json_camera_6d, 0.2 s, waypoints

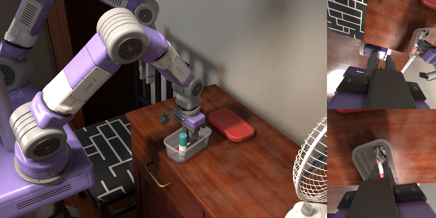R 90 101 1179, 9 76 64, 60 47 -65, 16. L -55 -107 1215, -2 84 54, 58 45 -67, 27. Camera 801, -1 -82 -57
{"right": {"position": [0.090, 0.101, 1.179], "rotation": [0.794, -0.442, 0.417, 0.601, 0.468, -0.648], "gripper": 0.016}, "left": {"position": [-0.055, -0.107, 1.215], "rotation": [0.812, -0.301, 0.500, 0.583, 0.454, -0.673], "gripper": 0.027}}

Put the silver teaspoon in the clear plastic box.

{"right": {"position": [0.090, 0.076, 1.161], "rotation": [0.795, -0.441, 0.417, 0.599, 0.464, -0.652], "gripper": 0.016}, "left": {"position": [-0.055, -0.106, 1.215], "rotation": [0.812, -0.295, 0.504, 0.583, 0.448, -0.677], "gripper": 0.027}}
